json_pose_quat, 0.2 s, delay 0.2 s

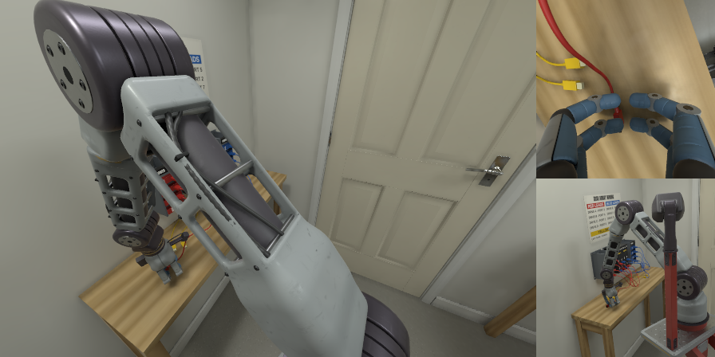R 784 122 834, 19 -13 -97, -98 2 -20, 10, tips 18 -13 130, 18 13 130, -18 13 130, -18 -11 129. Base. Camera 276 131 1414, 65 -56 -51, -65 -76 0
{"arm": {"position": [0.784, 0.122, 0.834], "rotation": [0.025, -0.692, 0.712, -0.114], "gripper": 0.010, "thumb": [0.018, -0.013, 0.130], "index": [0.018, 0.013, 0.130], "middle": [-0.018, 0.013, 0.130], "ring": [-0.018, -0.011, 0.129]}, "base": [0.000, 0.000, 0.000]}

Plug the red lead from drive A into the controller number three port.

{"arm": {"position": [0.787, 0.122, 0.833], "rotation": [0.020, -0.690, 0.716, -0.110], "middle": [-0.018, 0.013, 0.131], "ring": [-0.018, -0.017, 0.133]}}
